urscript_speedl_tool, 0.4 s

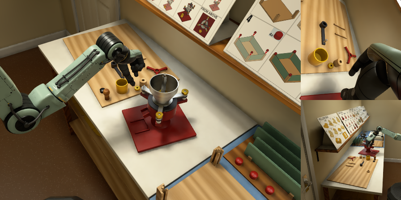R -44 716 833, 27 96 -6, 21 1 98, 22, tips 19 28 149, 20 85 150, 8 53 89, -13 49 80. Base. Camera 885, 2 71 70, 100 -3 0

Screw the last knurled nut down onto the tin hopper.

speedl(in_tool([0.042, 0.136, 0.077, -0.23, -0.30, -0.63]), a=5)
rq_move(208)
set_thumb([0.000, 0.000, 0.000])
set_index([0.000, 0.000, 0.000])
set_middle([0.000, 0.000, 0.000])
set_ring([0.000, 0.000, 0.000])
set_base([0.000, 0.000, 0.000])
